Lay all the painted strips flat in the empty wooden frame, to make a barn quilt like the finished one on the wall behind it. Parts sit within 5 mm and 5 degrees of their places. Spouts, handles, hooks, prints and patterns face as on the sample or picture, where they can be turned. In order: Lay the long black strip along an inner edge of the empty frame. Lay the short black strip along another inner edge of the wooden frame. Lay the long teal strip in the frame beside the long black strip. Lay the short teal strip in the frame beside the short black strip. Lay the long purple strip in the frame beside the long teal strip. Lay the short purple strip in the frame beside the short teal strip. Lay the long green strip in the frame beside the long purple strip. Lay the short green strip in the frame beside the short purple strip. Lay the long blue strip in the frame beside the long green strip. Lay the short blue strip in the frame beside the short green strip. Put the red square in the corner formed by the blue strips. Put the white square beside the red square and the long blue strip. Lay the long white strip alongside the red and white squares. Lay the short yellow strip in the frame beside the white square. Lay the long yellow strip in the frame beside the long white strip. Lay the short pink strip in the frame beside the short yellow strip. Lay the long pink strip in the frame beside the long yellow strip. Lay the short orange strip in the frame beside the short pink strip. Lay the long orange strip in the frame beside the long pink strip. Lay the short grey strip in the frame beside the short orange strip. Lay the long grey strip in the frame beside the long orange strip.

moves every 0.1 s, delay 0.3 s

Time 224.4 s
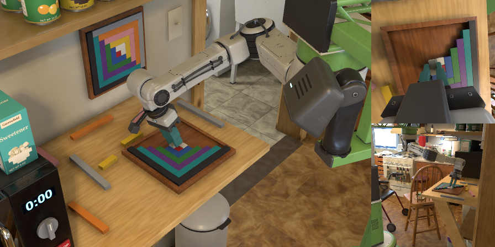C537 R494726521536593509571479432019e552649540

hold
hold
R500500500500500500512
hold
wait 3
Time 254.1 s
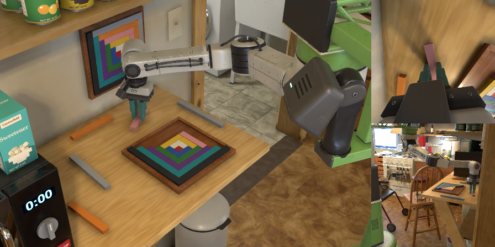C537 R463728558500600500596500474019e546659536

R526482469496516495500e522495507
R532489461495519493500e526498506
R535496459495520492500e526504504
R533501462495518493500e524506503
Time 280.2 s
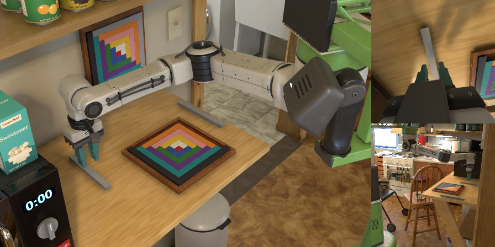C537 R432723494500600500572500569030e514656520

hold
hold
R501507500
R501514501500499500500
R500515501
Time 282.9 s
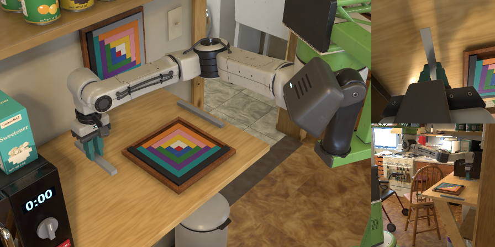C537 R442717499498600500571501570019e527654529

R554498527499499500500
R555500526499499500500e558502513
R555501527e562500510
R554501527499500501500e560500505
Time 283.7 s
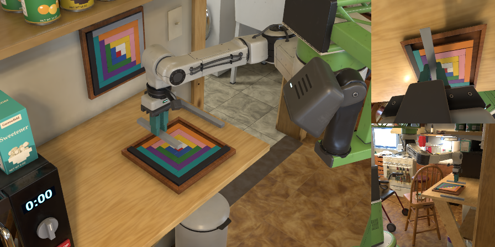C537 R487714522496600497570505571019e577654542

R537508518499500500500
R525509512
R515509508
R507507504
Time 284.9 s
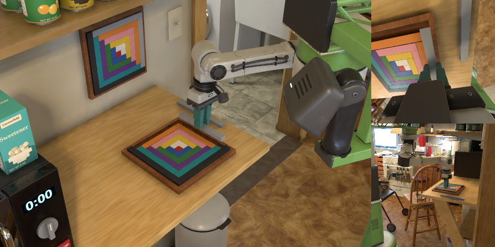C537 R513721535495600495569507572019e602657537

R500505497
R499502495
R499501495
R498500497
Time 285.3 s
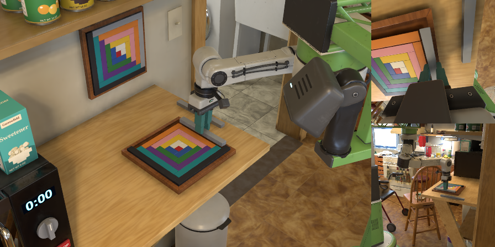C537 R514725534495600495569507572019e603660536

R499500498
R500501499
R500503499
R500504500
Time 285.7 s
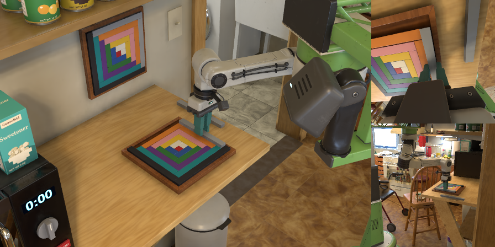C537 R514725533495600495569507572019e602660536

R501504500
R501503500
hold
R501501500
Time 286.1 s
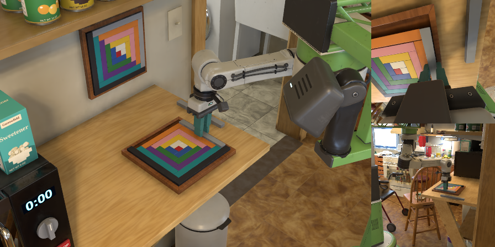C537 R514727533495600495569507572019e602661536

hold
hold
R501501500500500500511
hold
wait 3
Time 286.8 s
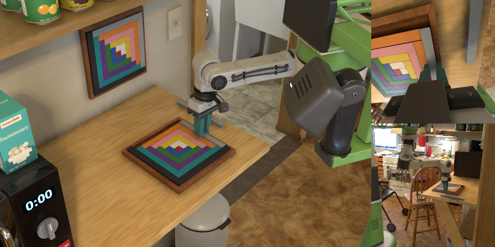C537 R514727533495600495569507572019e602661536

hold
R500496501
R500489502
R500484511501500499500
R501485524
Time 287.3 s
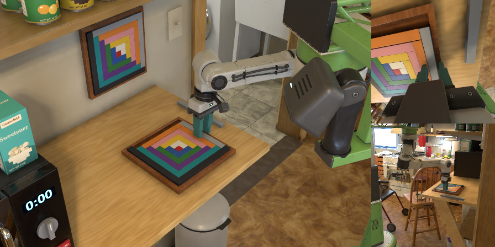C537 R514727533495600495569507572030e603661536

R501489538502500498500
R502494548503499498500
R501499550503499498500e491489505
R502502544502499498500
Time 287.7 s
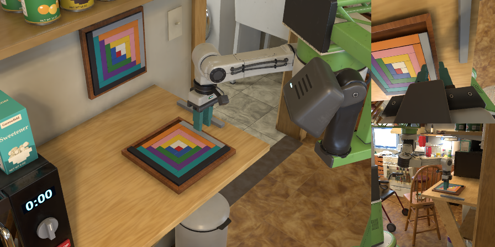C537 R514721540496600496569506572030e602656537

R501503534
R501504523501500499500
R501504513
R500504505
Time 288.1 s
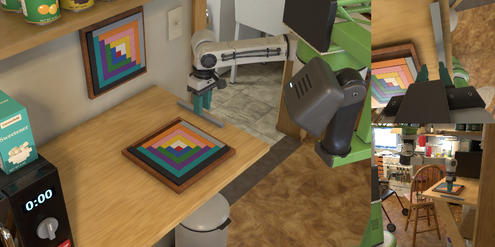C537 R514721560499600499568501573030e597653539

hold
R500501500
hold
hold
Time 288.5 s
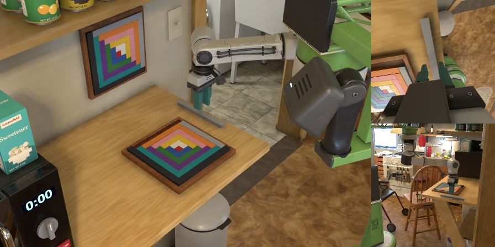C537 R514723565500600500569500573030e596654539

hold
R500507500
R500514500
R500515500
R500511500
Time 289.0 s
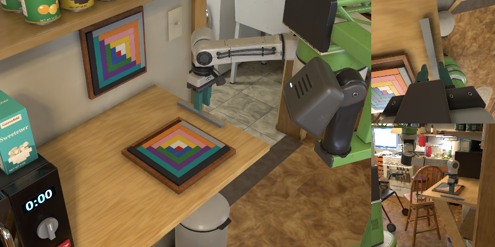C537 R514724565500600500569500573030e596655539

R500508500
R500505500
R500502500
hold
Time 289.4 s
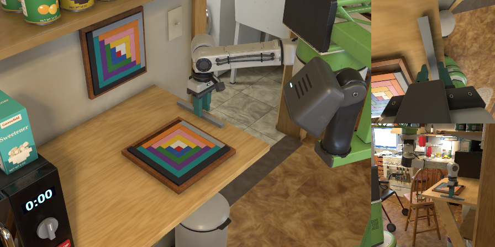C537 R514729565500600500569500573030e596658539

hold
R501500500500500500470
hold
hold
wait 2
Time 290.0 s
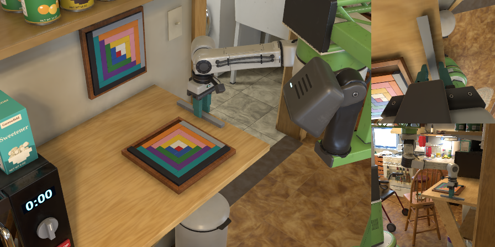C537 R515730565500600500569500573030e596658538

hold
R500498500
R500491500
R499482499500501500500
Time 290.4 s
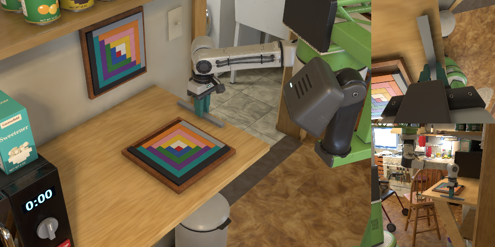C537 R515730565500600500569500573019e596658538

R496478496500509500500
R492478493500518499500
R484482487499525499500e488494504
R478486482499530499500e482496505
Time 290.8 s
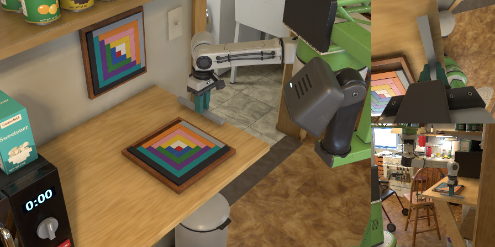C537 R514724564500600500572500569019e596656539

R474491479499532499500
R473495478499533498500
R472498478500533498500
R472499478500532499500
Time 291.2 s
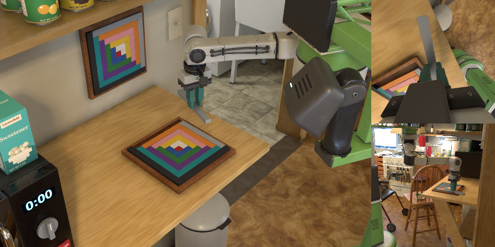C537 R507718558501600499592499540019e592654540

R472500477500532499500e474505501
R473500477500533498500e474505500
R473500478500533498500e472506499
R473501478500532498500e472507498
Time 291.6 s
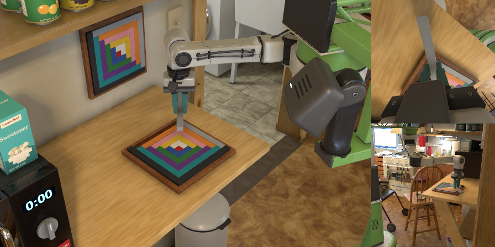C537 R495718549503600498600497494019e581657541

R476502481500528499500e475506498
R481503484500523499500e480507497
R487503489500517499500e486506497
R491504493500511499500e490503498
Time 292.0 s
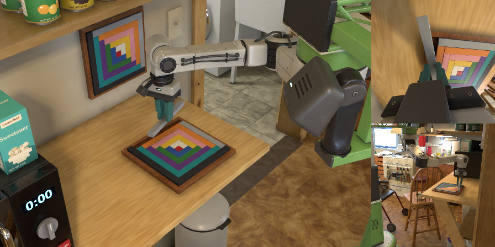C537 R483718538504600496584494446019e567660540

R495504497500506500500
R498503499
R500501499
hold
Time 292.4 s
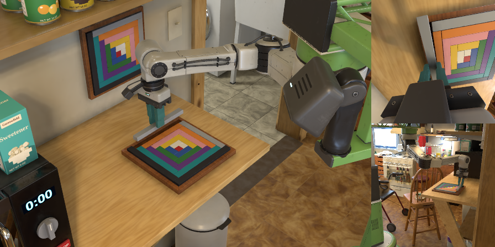C537 R479720535505600495572493431019e562662539

hold
hold
R499505500
R499511499501500499500
R499512498
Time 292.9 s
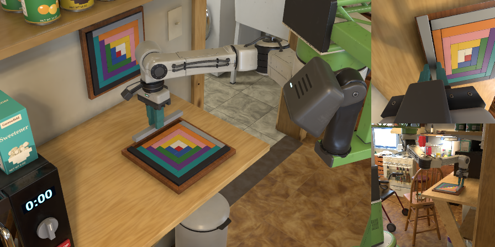C537 R479720535504600495572493431019e562662539

R500509497500500500500
R501505496
R501502495
R500500495
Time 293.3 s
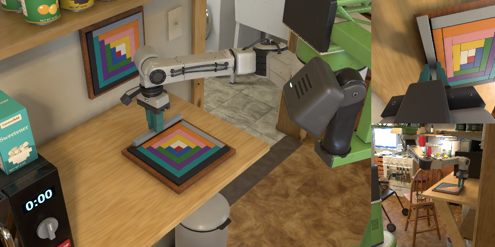C537 R478725534505600496572493431019e561665539

R500500495
hold
R501502497
R501503499
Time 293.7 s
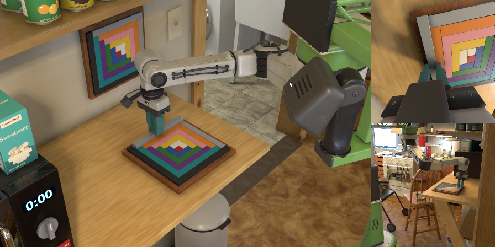C537 R478725533505600496572494430019e562666538

R501505499
R500505499
R500504500
hold
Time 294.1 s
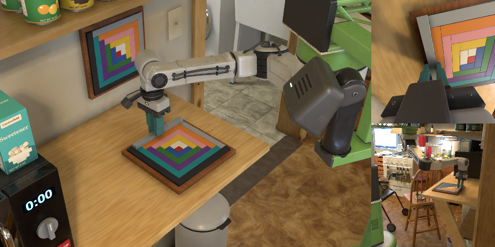C537 R478726533505600496572494431019e562666538

R500501500
hold
hold
R501501500500500500537
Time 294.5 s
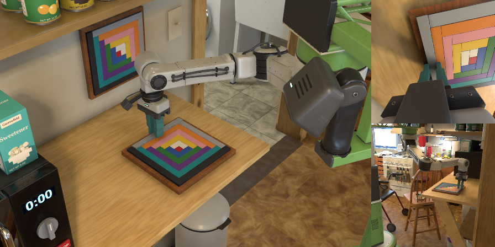C537 R478727533505600495572493431019e561667538

hold
hold
hold
hold
hold
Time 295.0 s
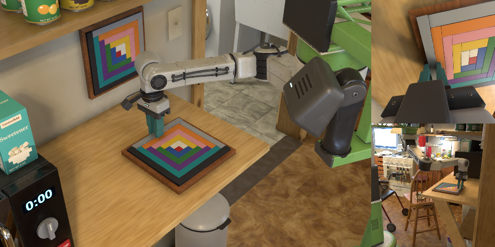C537 R478727533505600495572493431026e562667538

R500500499
hold
R500496500
R500488500
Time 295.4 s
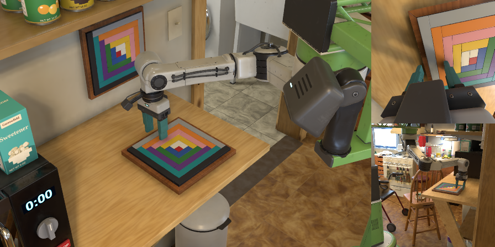C537 R479727533505600495572493431056e562667538

R500478500
R500470500501500501500
R501462500502500502500e504480506
R502454498502500503500e505475507
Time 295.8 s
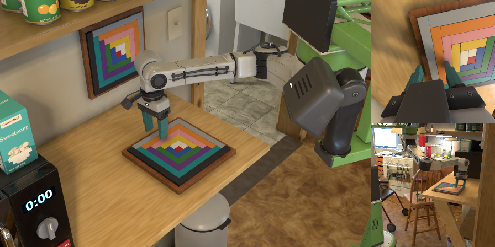C537 R478724532505600495572493431056e562665539

R504454497502500502500
R506461495502500502500
R507471494502500501500e507482504
R508482493e507484503
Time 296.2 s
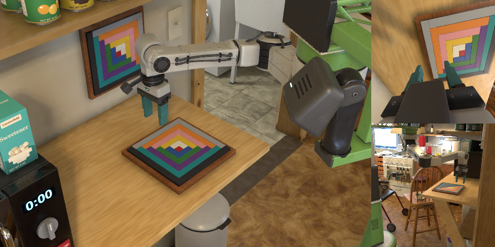C537 R479710532502600498572497431056e563658541

R507490495e506487502
R504496496e505486502
Re502491501
R501500499500500500500
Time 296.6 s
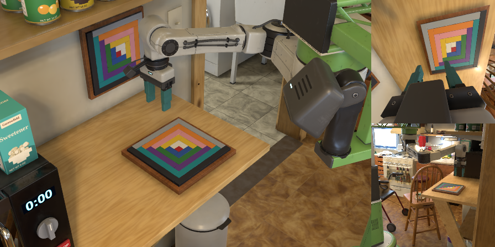C537 R482697529500600500572500431056e566650542

hold
hold
hold
hold
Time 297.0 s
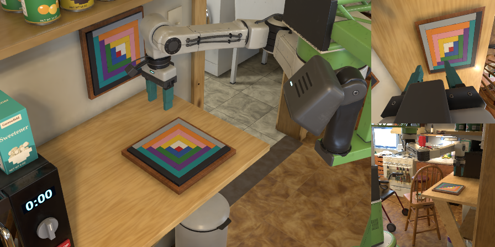C537 R483696529500600500572500431056e567647543

hold
hold
hold
hold
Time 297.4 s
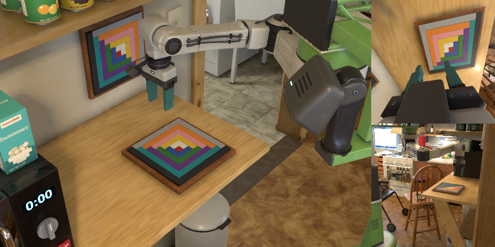C537 R483696529500600500572500431056e567647543

hold
hold
hold
hold
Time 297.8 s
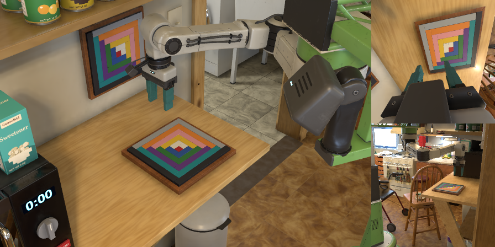C537 R483696529500600500572500431056e567647543

done
